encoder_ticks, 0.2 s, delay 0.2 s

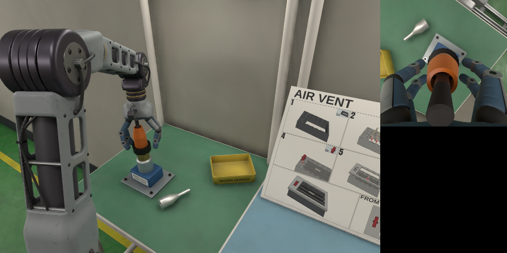R joints -26 15 103 -2 74 -96, 725 191 150, -17 -12 -98, -55 84 -1, 72, tips 18 -44 146, 18 45 147, -18 41 147, -18 -41 147. Torso joints 216. Camera 241 -374 684, 66 50 -55, 57 -82 -6
1749,2220,3217,2027,2892,952,72,18,-44,146,18,45,147,-18,41,147,-18,-41,147,216

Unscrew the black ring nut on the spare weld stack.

1830,2194,3254,2139,2855,1443,68,18,-42,146,18,43,147,-18,41,146,-18,-41,146,216
